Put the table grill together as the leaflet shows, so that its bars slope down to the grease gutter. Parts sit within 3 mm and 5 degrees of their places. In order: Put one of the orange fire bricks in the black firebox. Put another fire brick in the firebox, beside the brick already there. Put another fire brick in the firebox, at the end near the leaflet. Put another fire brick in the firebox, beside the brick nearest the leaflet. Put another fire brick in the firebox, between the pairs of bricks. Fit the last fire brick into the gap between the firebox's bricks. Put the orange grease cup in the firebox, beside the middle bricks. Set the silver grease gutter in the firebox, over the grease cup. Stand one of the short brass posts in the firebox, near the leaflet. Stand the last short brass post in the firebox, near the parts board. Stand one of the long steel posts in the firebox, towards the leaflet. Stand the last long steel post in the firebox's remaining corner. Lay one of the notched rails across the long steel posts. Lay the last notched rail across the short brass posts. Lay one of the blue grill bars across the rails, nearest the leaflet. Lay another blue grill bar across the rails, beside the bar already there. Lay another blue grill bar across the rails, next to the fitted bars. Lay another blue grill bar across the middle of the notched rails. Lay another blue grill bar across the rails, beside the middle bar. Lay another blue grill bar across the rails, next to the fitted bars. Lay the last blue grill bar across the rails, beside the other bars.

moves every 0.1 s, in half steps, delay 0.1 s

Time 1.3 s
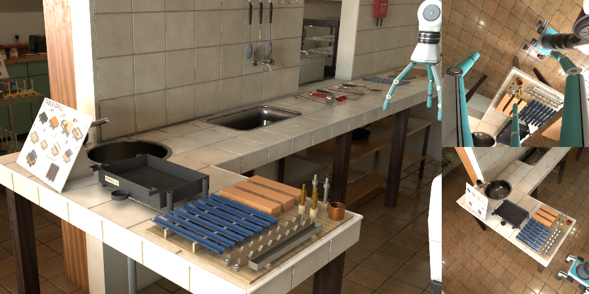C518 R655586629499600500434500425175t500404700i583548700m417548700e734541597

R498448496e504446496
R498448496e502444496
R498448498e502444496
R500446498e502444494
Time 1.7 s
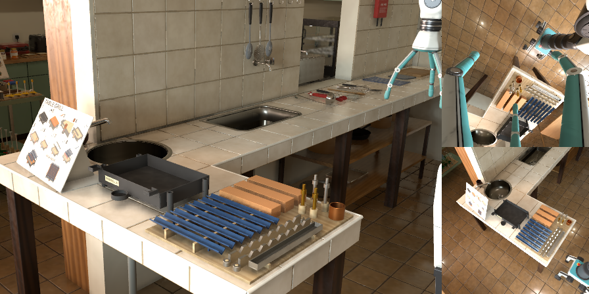C518 R654578629500600500434500425175t500404700i583548700m417548700e733530595

R500446498e502446496
R500448496e502446496
R498448496e502446498
R498446496500500500500e502444496
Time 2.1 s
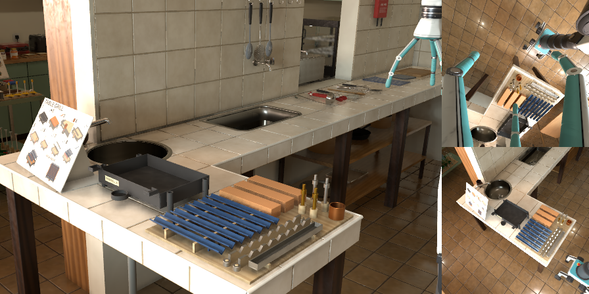C518 R654570629500600500434500425175t500404700i583548700m417548700e733520593

R498442498e500444496
R500444498e500446496
R500450496e502448496
R500460496e506450498
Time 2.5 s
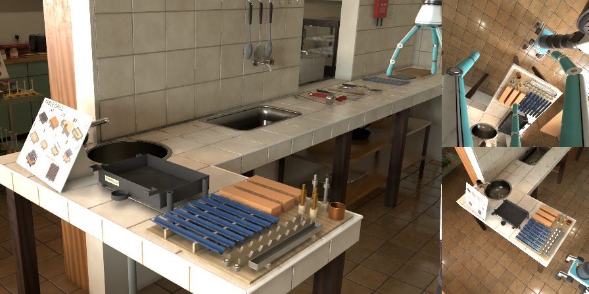C518 R654559629500600500434500425175t500404700i583548700m417548700e732509592

R500472496e504462498
R498484496e504478498
hold
hold
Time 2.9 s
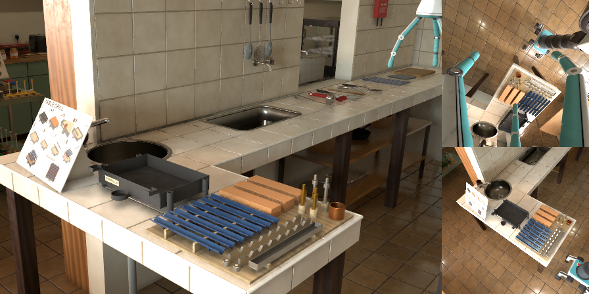C518 R654554629500600500434500425175t500404700i583548700m417548700e732501591

R500496498
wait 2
R500496496
B500503499
B499510497
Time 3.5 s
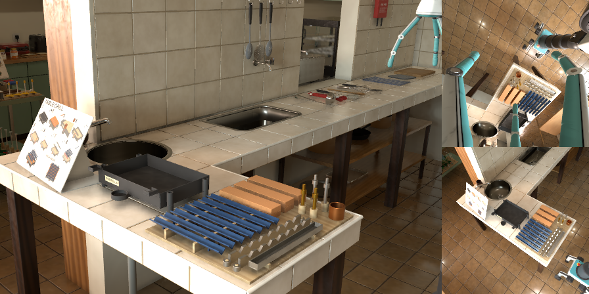C518 R654554630500600500434500425175t500404700i583548700m417548700e732501590

B499518495
B499527494
B498534492
B497541490
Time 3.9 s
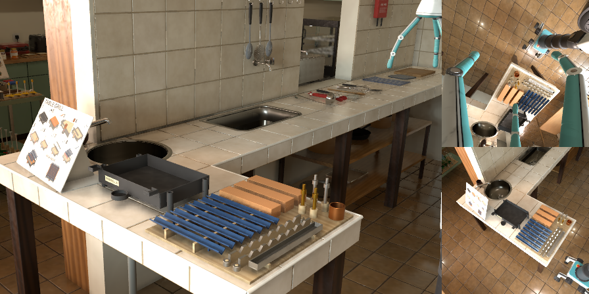C518 R651554624499600499433499426175t500404700i583548700m417548700e729500584

B497547488
B498553486
B497558485
B497563484
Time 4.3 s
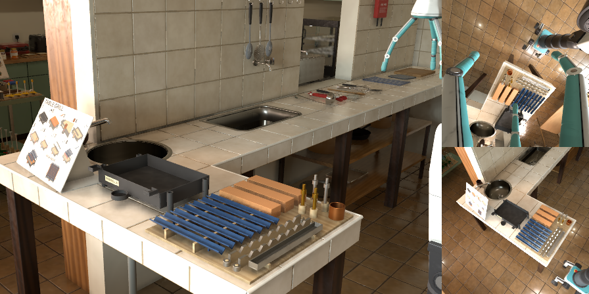C518 R641554606500600500430500429175t500404700i583548700m417548700e718500565

B497566483
B497569482
B496572482
B496574481
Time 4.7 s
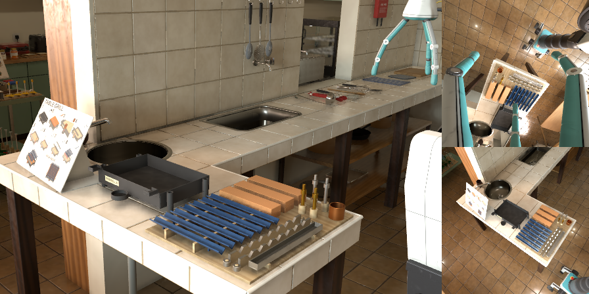C518 R628554584500600500426500432175t500404700i583548700m417548700e703500541

B497574481
B497573481
B496571482
B496569482
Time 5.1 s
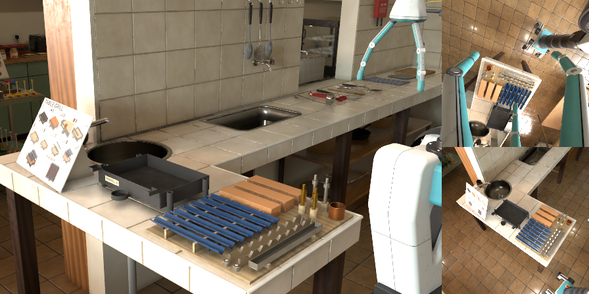C518 R612554561500600500423500436175t500404700i583548700m417548700e685501514

B497566483
B497562484
B497558485
B497553487
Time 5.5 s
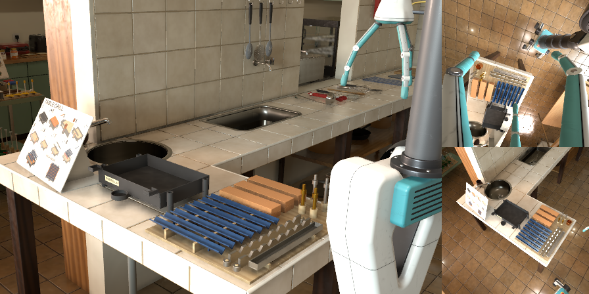C518 R597554542500600500420500440175t500404700i583548700m417548700e668501490

B498546488
B498539490
B498532492
B499525494
